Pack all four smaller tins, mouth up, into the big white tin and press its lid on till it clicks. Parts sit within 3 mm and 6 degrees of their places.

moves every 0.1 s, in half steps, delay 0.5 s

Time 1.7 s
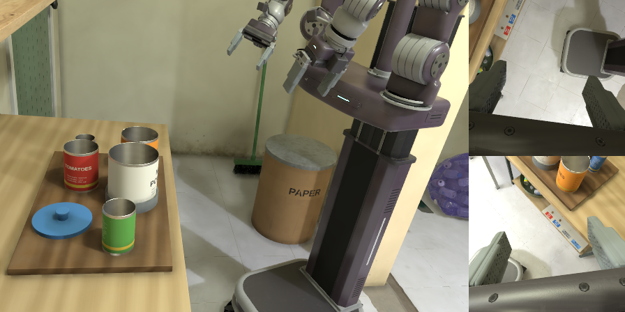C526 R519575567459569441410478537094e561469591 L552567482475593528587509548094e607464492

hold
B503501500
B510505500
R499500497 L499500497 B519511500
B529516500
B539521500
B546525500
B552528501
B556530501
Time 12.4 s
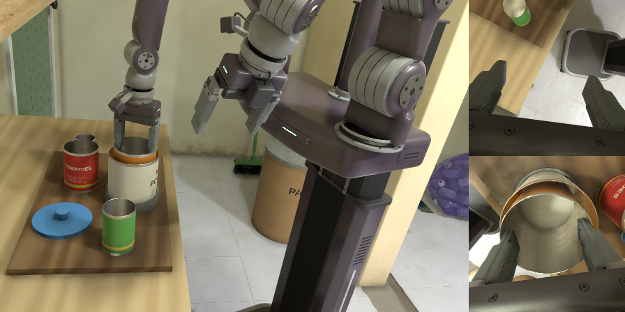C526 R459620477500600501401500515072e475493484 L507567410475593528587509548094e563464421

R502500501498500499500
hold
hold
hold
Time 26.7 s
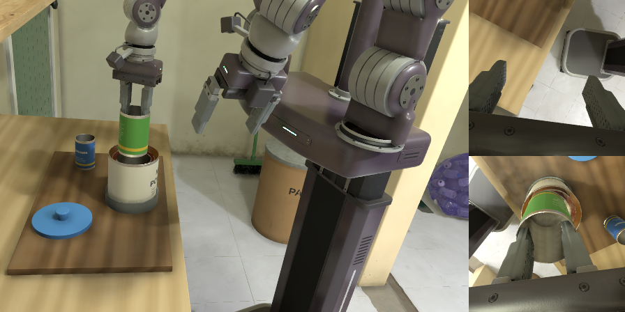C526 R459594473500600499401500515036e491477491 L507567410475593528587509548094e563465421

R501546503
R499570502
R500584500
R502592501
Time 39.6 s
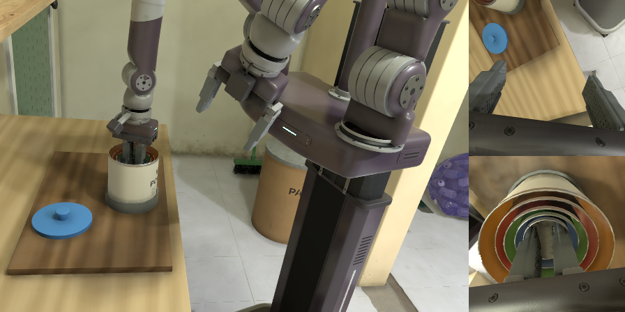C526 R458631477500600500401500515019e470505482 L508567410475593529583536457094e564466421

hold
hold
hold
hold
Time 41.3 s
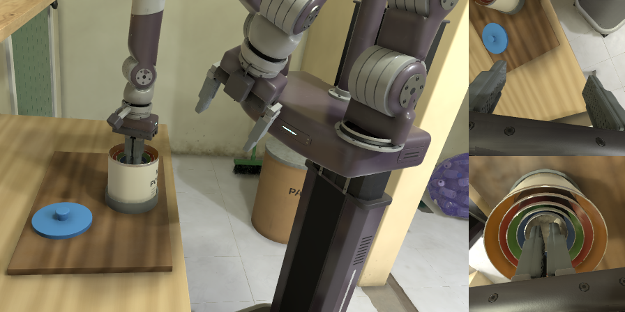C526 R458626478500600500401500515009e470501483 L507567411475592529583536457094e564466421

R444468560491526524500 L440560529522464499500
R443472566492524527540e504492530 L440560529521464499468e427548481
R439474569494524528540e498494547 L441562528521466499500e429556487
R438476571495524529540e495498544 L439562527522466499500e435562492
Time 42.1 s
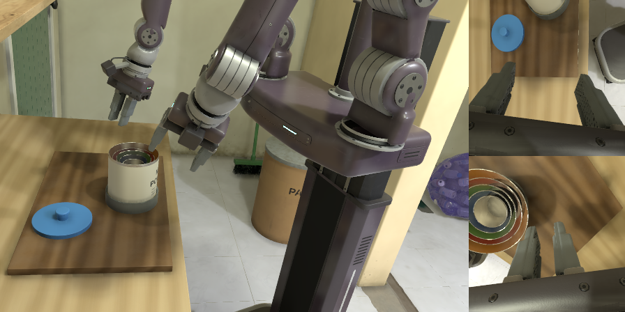C526 R441606495470595494412475541049e478485502 L483592422463584541593536509062e534483411

R435478573503520532500 L440560525522464499500
R438478571503520532500 L437560526522464499500
R451482559503516528500 L438562524522466499500
R465486543502510519500 L438560524522466499500
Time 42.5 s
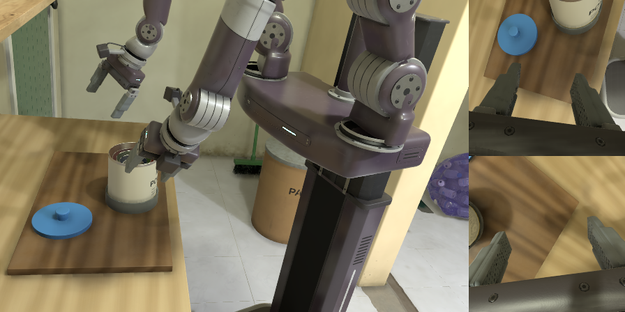C526 R427602509450587499427459555094e477485510 L469605427454578543587531537062e522497411

R482492525502506510500 L438560524521464499500
L438558524521464499500
L439556522522464501500
L442554521520466500500
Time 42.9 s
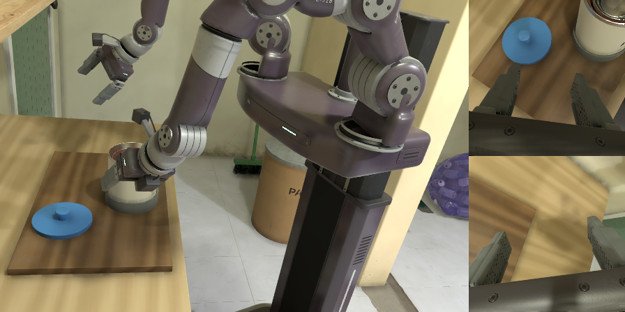C526 R415598524433574507445445563094e474489517 L456619433445572543576521562062e512513414

L451544519516472499500
L465530514513480500500
L481514507506488501500
L495502502
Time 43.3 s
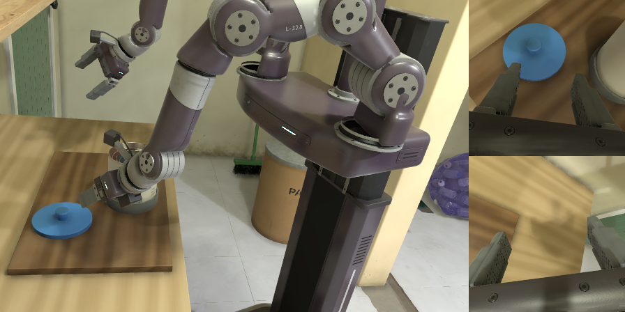C526 R412598527430571510449442564094e473490518 L442632438436567538558509581062e506529420

hold
hold
hold
hold
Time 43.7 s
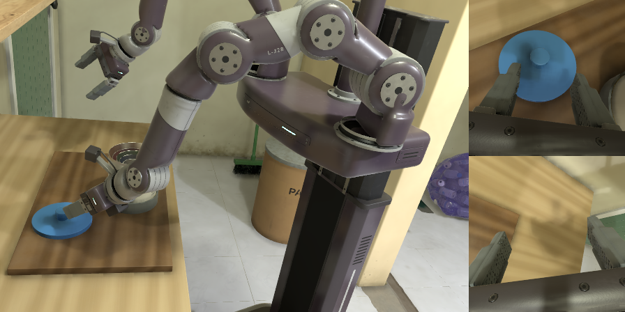C526 R412598527430571510449442564094e473490518 L434639441431564535545500589062e503539424

L501498498
R504498497 L502498496
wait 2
R503496499
hold
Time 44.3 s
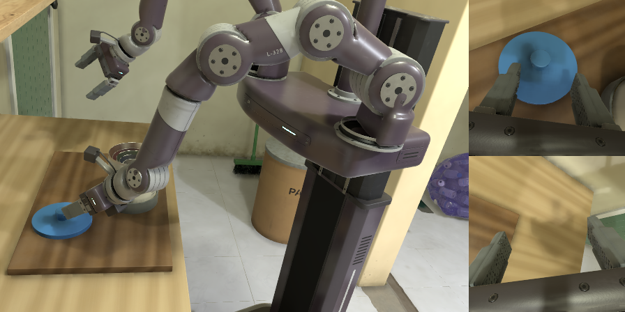C526 R412598527430571510449442564094e473490518 L434639441431564534545500589062e503539424

L493500501
R503498499 L479506503
L466514506502500501500
L463522509
L462526511499498502486
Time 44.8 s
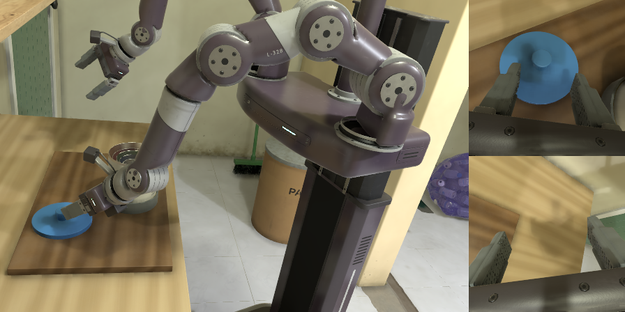C526 R412598526430571510449442564094e473490518 L434639441431564534545500589062e503539424

L468526512499498502500
L480518510
hold
hold
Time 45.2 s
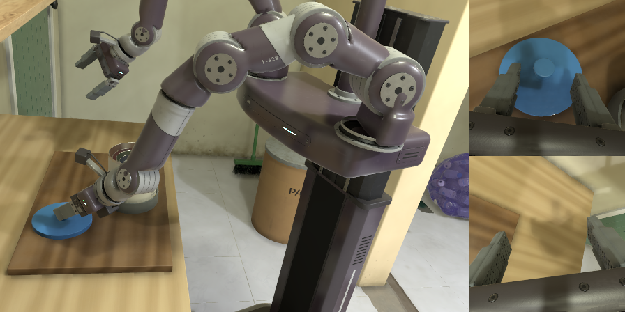C526 R412598526430571510449442564094e473490518 L427642442431563535545500589062e501545425

L503498499
hold
hold
L503498499500500500460
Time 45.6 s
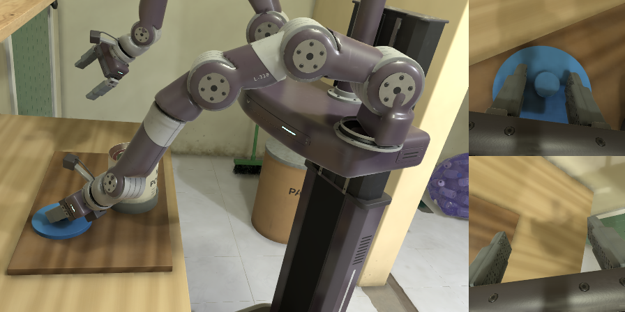C526 R412598526430571510449442564094e473490518 L422647444430563534544500590048e501552426

L503498499500500500460
L503498499500500500460
hold
L504486500
L504464500
L504432502500502500500
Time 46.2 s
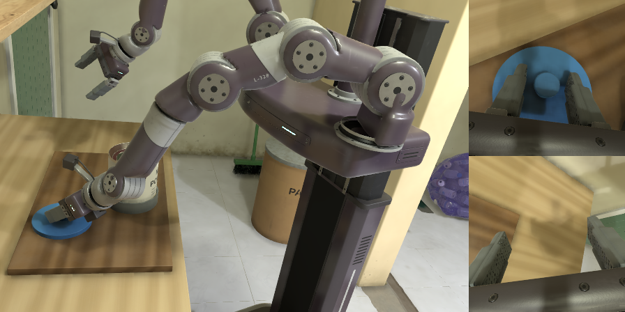C526 R412598526430571510449442564094e473490518 L422647444430563534544500590040e501552426

L506406505500506500500
L513390510500508500500
L522386519502512501500
L537396535502512501500
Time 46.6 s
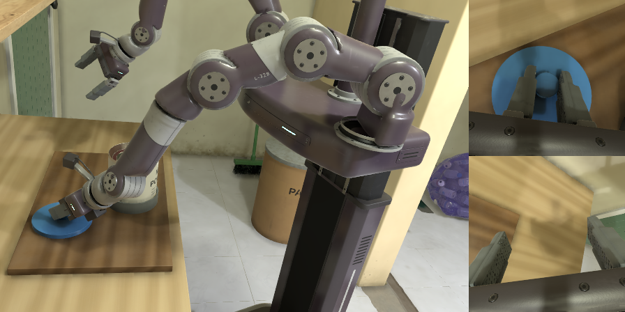C526 R412598526430571510449442564094e473490518 L422644444430563534544500590028e501549426

L553414551501514498500
L570440568501514498500
L583466578500514500500
Re500500500 L587488583500514500500e525468547
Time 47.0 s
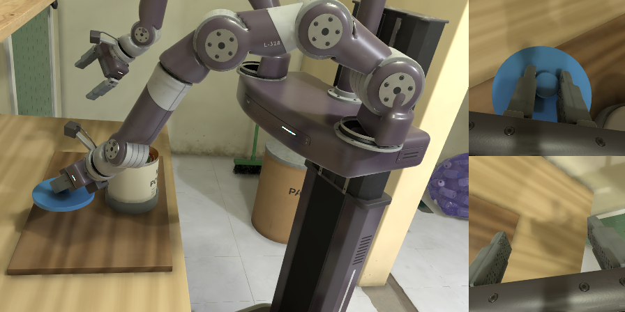C526 R412598526430571510449442564094e473490518 L424623446432563537548501588028e503528427

L587500583501512498500e522480548
L576504573503510499500e521492545
L562506557e519498540
L539504534500502500500e512500527
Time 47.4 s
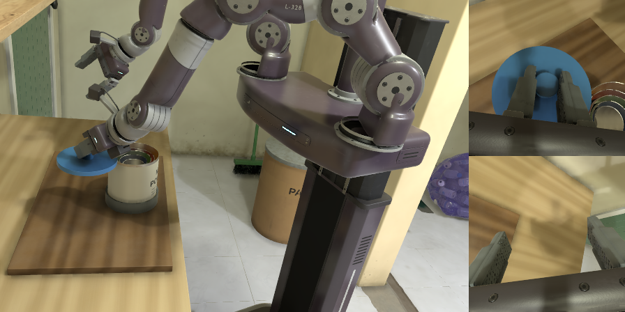C526 R412598527430571510449442564094e473490518 L437610459435563543556501583028e510513433

L519500516e506498511
Le501500503
hold
hold
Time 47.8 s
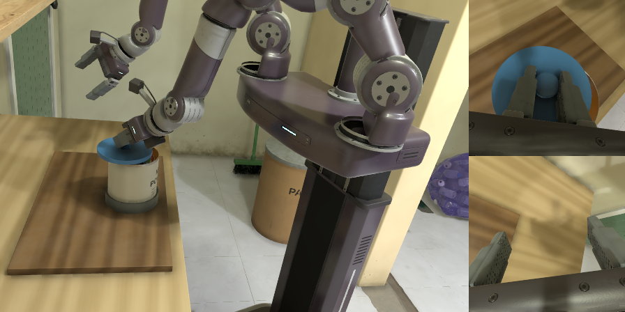C526 R412598527430571510450442564094e473490518 L451610473438563547561500580028e513510440

hold
hold
hold
L500502500
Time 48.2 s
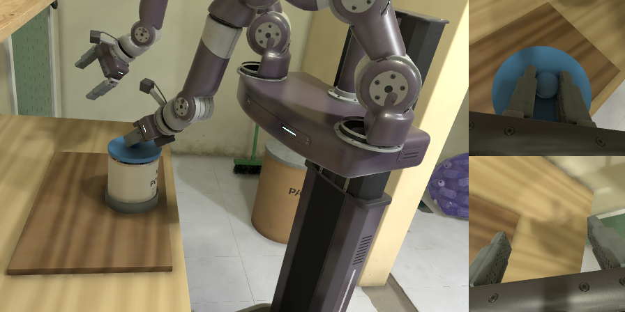C526 R412598526430571510449442564094e473490518 L455611476439563547561500579028e515509444

L499506502
L501506503
L502506501
L503506499
L503508499
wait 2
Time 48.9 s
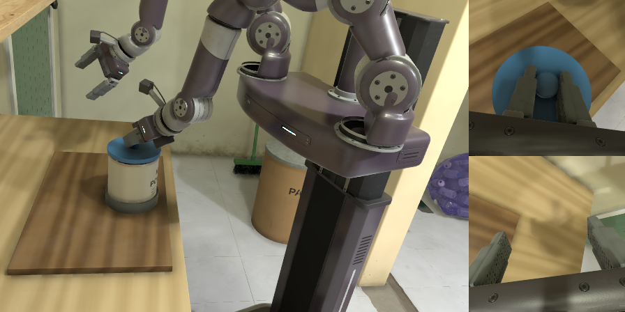C526 R412598526430571510449442564094e473490518 L454612477439563547561500579028e514511444

hold
hold
hold
L503506499
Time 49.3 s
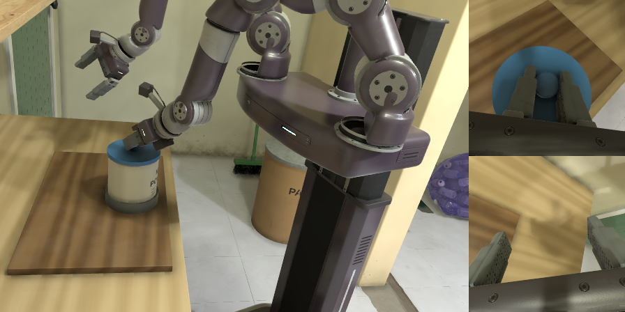C526 R412598526430571510449442564094e473490518 L454613477439563547561500579028e514512444

L503514499
L503516499
L504522497
hold
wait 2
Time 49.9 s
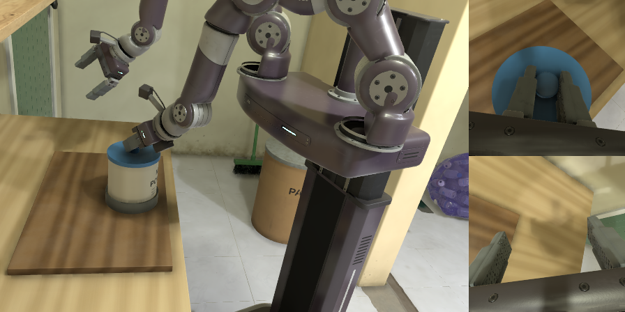C526 R412598526430571510449442564094e473490518 L454614477438563547561500579028e514513444

L505528498
L505532498
L503530499
hold
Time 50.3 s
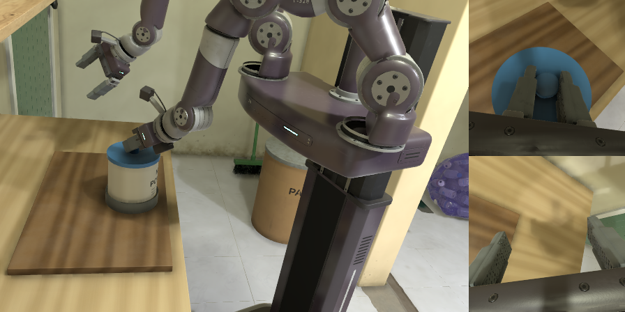C526 R413597527430571510450442564094e473490518 L454614477437561548561500579028e513514444

hold
hold
L504512497
L504500497
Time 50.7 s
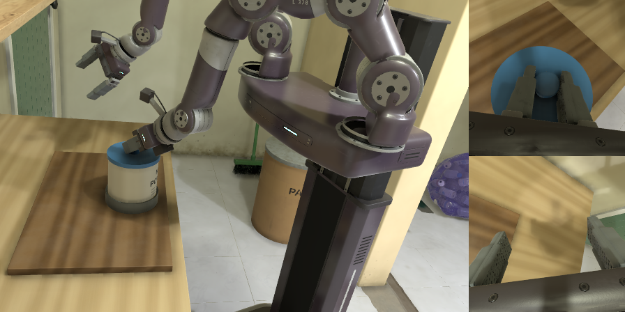C526 R413597527430571510450442564094e473490518 L454616477437561548561501579028e513515444

L504496497
hold
L505494498
hold
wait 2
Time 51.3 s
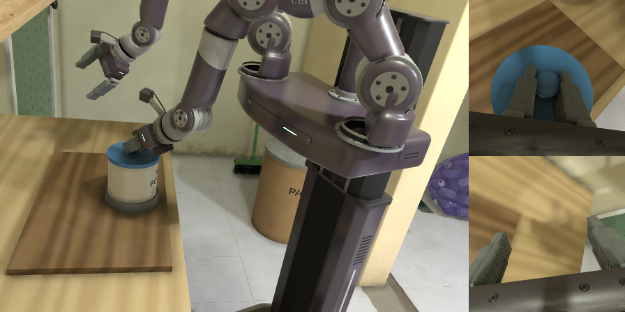C526 R412598527430571510449442564094e473490518 L454616477438563547561500579028e513514444

L500498500
L502500501502500501522
L503500499
hold
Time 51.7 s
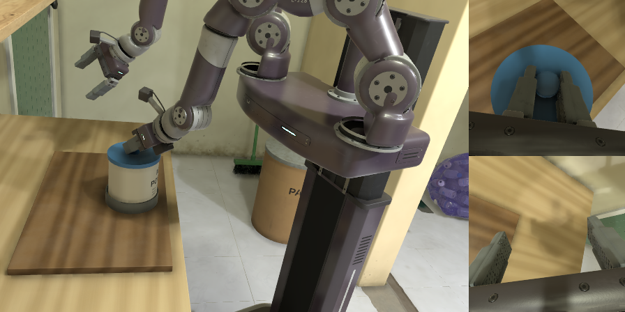C526 R412597526430571510449442564094e474490518 L454615476439564547561500579028e513514444

hold
L505496498500500500540
L511482494500500500540
L519466487500500500515
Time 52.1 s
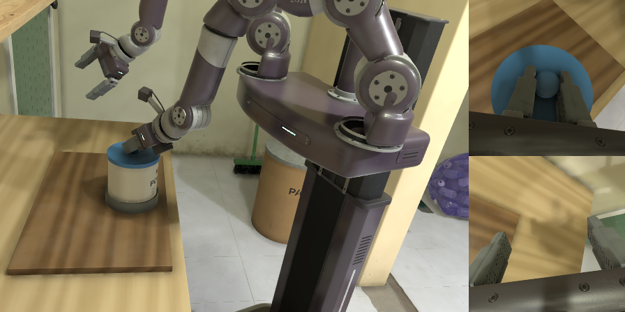C526 R412598526430571510449442564094e474490518 L454615477438563547561500579050e513514444

L533446476
L544430467
L551424462
L552430460
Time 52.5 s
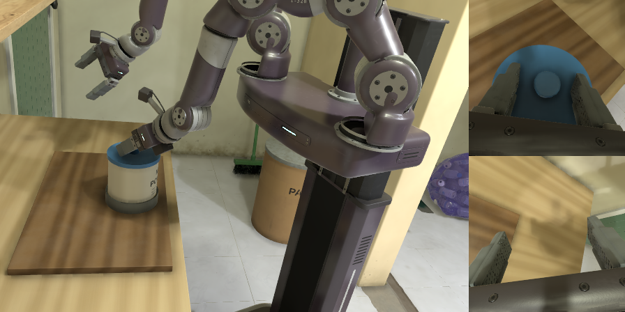C526 R412598526430571510449442564094e474490518 L454615476439563547561500579090e514513444

L544446467
L531462477
L517478488
hold
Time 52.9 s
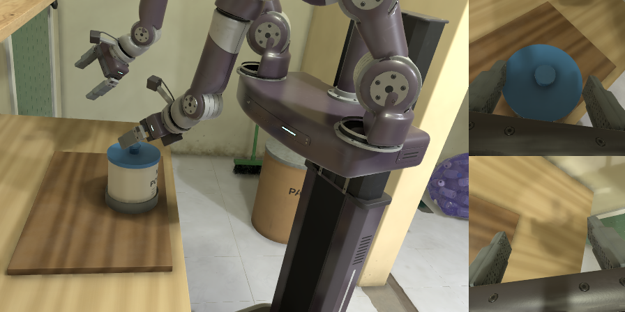C526 R412598526430571510449442564094e473490518 L460605472438563547561500579094e519503440

hold
hold
hold
hold
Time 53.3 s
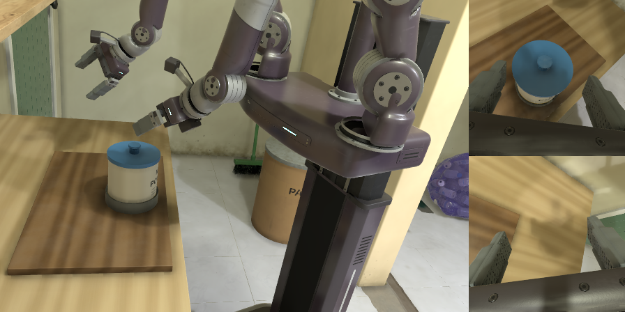C526 R412598526430571510449442564094e473490518 L469593465438563547561500579094e528491435

hold
hold
hold
hold
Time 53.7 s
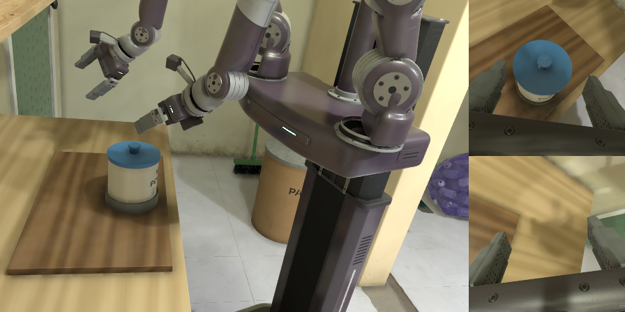C526 R412598527430571510449442564094e473490518 L469593465439563547561500579094e528491435

hold
hold
hold
hold
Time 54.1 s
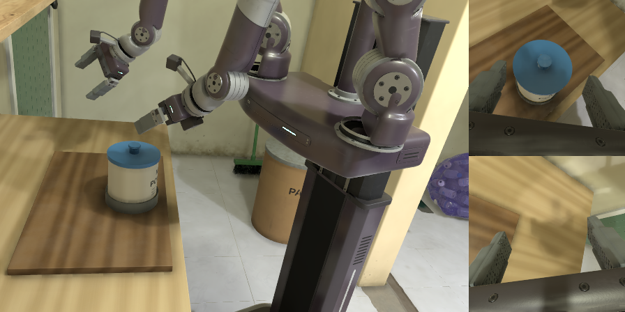C526 R412598526430571510449442564094e473490518 L469593465439563547561500579094e528491435

hold
hold
hold
hold
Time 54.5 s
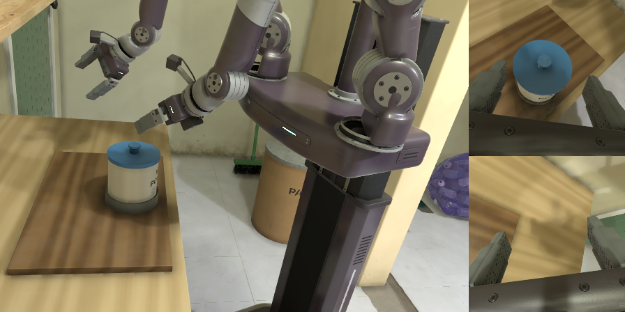C526 R412598526430571510449442564094e473490518 L469593465439563547561500579094e528491435

done
